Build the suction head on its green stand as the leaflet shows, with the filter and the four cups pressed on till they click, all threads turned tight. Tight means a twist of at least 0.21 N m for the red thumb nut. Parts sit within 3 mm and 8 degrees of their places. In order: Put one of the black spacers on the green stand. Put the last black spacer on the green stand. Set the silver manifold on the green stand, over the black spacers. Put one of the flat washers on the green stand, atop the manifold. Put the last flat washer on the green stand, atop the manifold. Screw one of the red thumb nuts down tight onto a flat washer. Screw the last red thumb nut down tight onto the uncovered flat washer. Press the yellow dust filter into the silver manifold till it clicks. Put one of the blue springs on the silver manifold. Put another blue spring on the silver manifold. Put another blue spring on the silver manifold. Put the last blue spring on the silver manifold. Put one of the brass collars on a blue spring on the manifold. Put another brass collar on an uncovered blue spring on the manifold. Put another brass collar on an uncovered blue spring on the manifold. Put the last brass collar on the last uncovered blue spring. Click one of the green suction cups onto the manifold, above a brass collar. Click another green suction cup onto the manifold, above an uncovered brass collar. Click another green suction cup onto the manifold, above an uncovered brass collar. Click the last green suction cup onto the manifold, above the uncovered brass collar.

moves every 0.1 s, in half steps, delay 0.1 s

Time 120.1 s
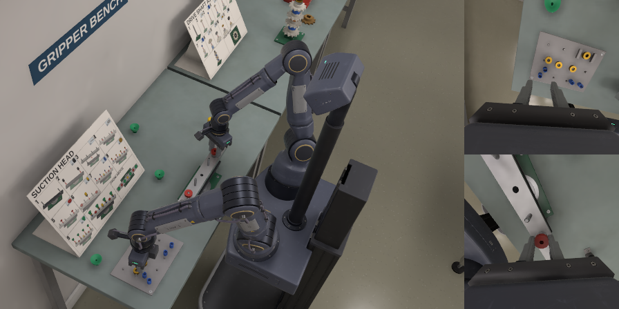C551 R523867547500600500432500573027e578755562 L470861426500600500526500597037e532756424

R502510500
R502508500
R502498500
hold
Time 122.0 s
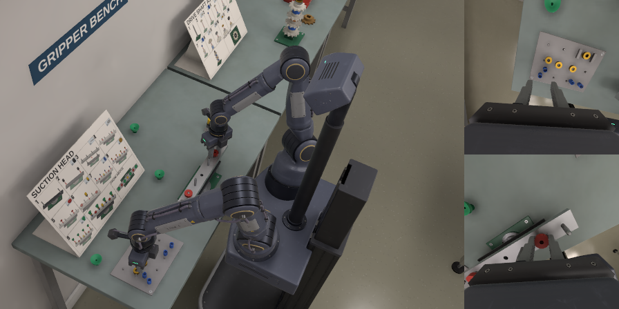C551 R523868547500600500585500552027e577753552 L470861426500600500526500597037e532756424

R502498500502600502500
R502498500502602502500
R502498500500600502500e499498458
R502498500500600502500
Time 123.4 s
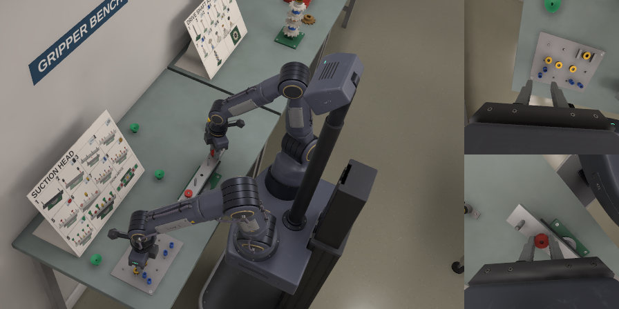C551 R523868547501600500539500408027e575753533 L470861426500600500526500597037e533756424

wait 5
R502498500500500500510
hold
hold
hold
R502500502
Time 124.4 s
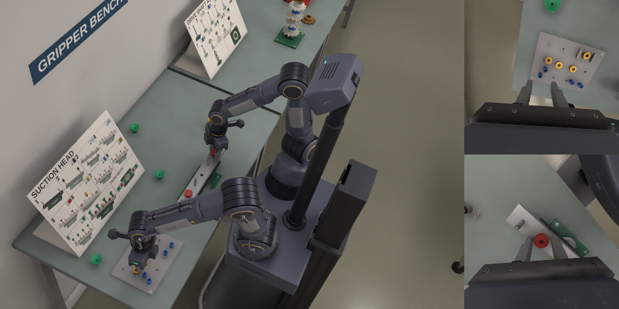C551 R523868547501600500539500408037e575753533 L470861426500600500526500597037e532756424

R502500502500470502500
R504498501500424502500
R504498501500398500500
R502498502500392498500
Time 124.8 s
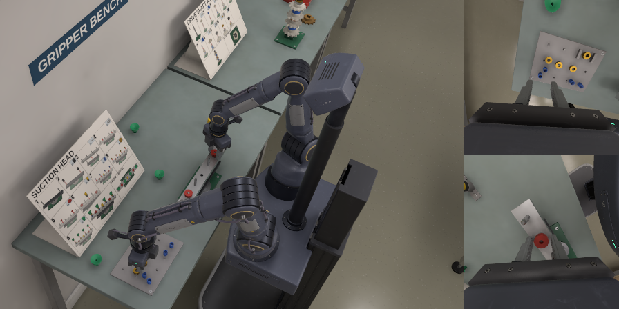C551 R523868547500600500570500429037e576752536 L470861426500600500526500597037e532756424

R502498500500394500500
R504498499500394500500
R504498499500394500500
R502500502500394500500
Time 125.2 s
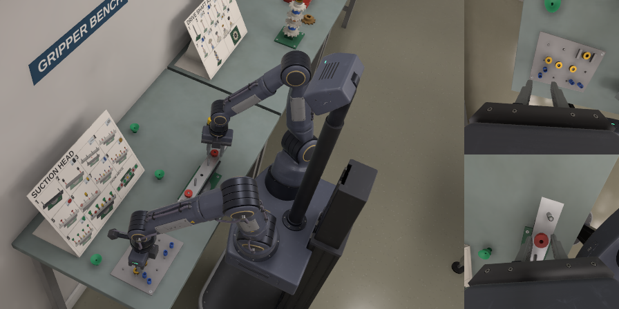C551 R523868547500600500599500513037e577752547 L470861426500600500526500597037e532756424

R502500502500394498500
R502500500500392498500
R500498500500394500500
R502498500500392500500
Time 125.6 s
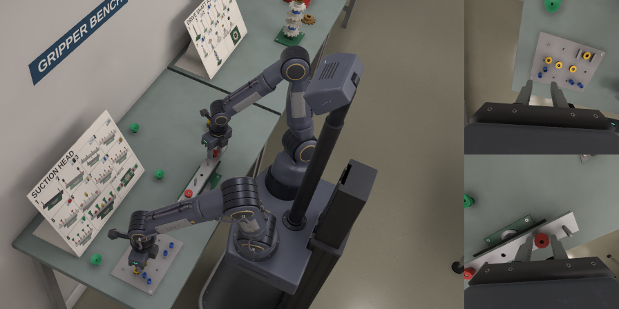C551 R523868547500600500558500582037e577753554 L469861426500600500526500597037e532756424

R504500499500394498500
R504500501500394498500
R502498502500394500500
R502498500500392500500
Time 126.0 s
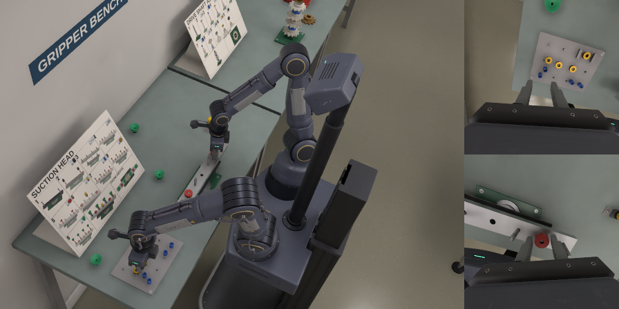C551 R523868547500600500481500598037e578755560 L470861426500600500526500597037e532756424

R502500500500390500500
R500500500500394500500
R502498502500392498500
R502498502500394498500
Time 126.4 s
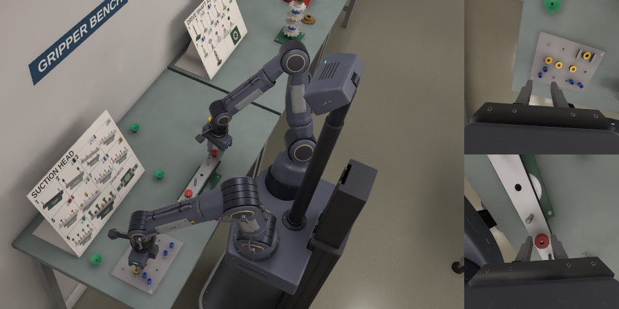C551 R523868547500600500415500552037e578756565 L470861426500600500526500597037e532756424

R502500500500390500500
R502500500500392500500
R504500499500394500500
R502498500500392500500
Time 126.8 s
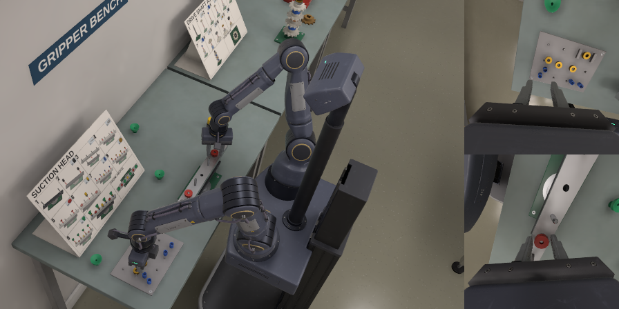C551 R523868547500600500402500482037e577757568 L470861426500600500526500597037e532756424

R502498500500394500500
R502500502500392500500e498506513
R502500502500394498500
R502498500500392498500
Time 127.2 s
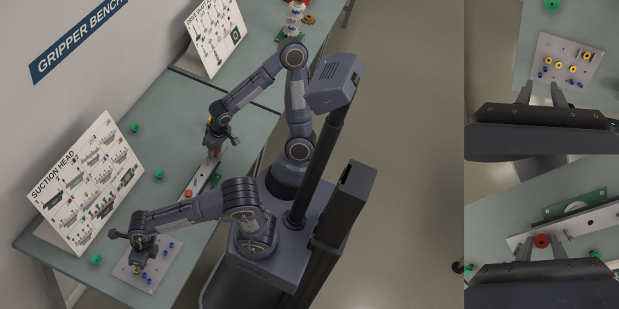C551 R523868547500600500446500416037e578759572 L470861426500600500526500597037e532756424

R502498500500422500500
R502500500500466500500
R502500500500492500500
hold
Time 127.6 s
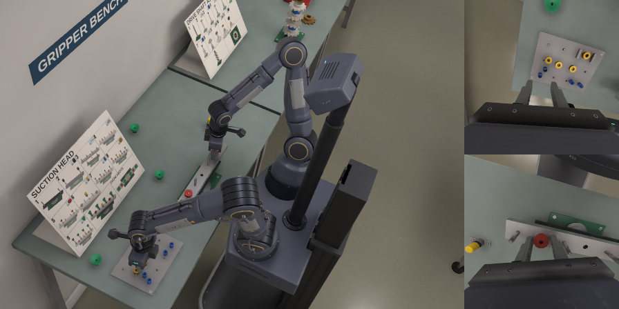C551 R523868547500600501489501401037e577760575 L470861426500600500526500597037e532756424

R502498502500500500482
hold
R502500500
hold
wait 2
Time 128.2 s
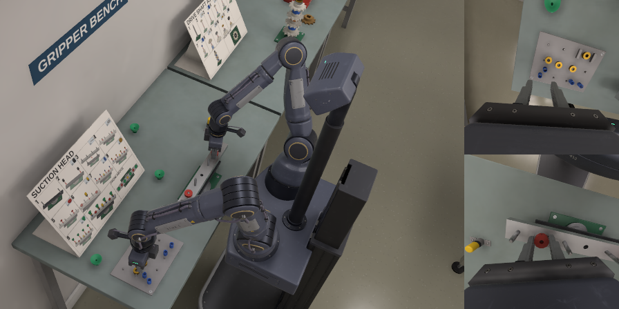C551 R523868548500600501489501401029e577760575 L470861426500600500526500597037e532756424

hold
R504498499498530502500
R504498499498574502500
R504498499500600500500
R504498499500606500500
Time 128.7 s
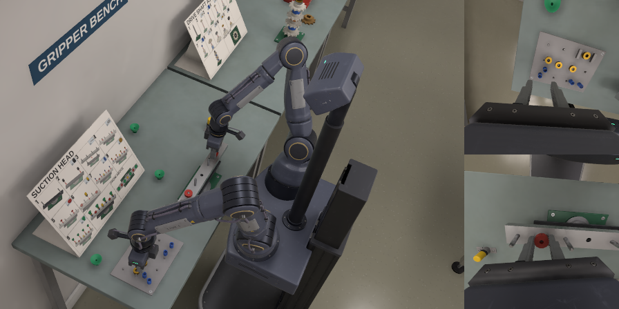C551 R523868548500600500463500407029e578759573 L469861426500600500526500597037e532756424

R504498497500610500500
R504498497500608500500
R504498497500608502500
R502498498500608502500
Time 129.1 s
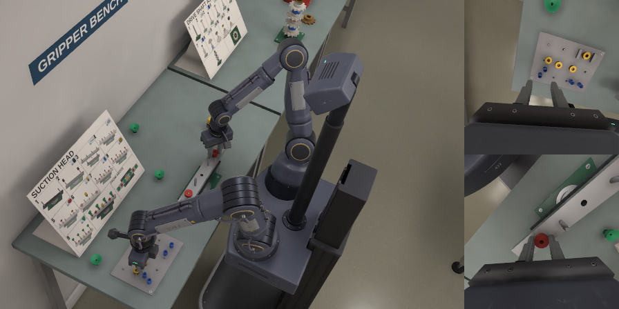C551 R523868548500600501404500472029e577757568 L470861426500600500526500597037e532756424

R502498498498610502500
R502498498498612502500
R502498498500608502500
R502498498500606502500
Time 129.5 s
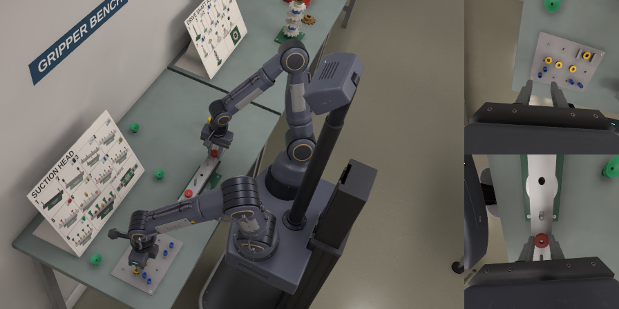C551 R523868548500600500415500552028e577756564 L470861426500600500526500597037e532756424

R502498498500608502500
R502498498500610502500
R502498500500610502500
R502498500500608502500e501492469
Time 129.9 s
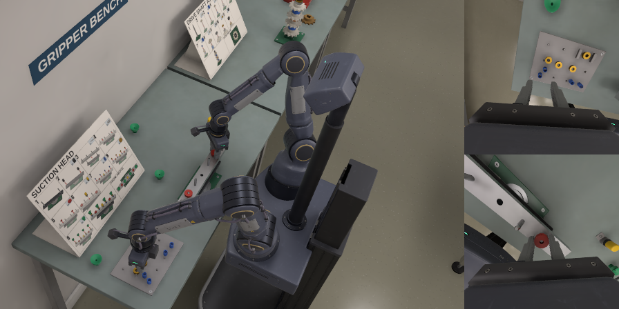C551 R523868547501600500479500598028e577755560 L470861426500600500526500597037e532756424

R502498500500610502500
R502498500502608502500
R502496500502608502500
R502496500500608502500
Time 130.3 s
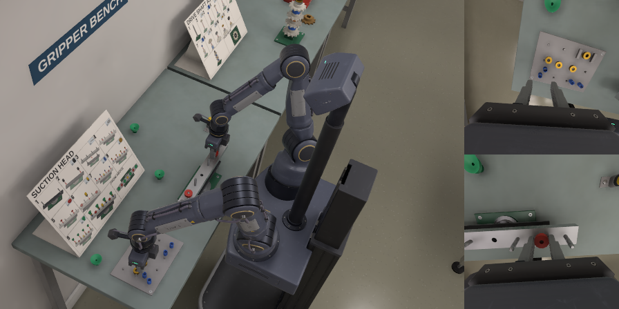C551 R523868547500600500549500587028e577753555 L470861426500600500526500597037e532756424

R502496500500606502500
R502496500500606500500
R502496500500606500500
R502496500500610502500
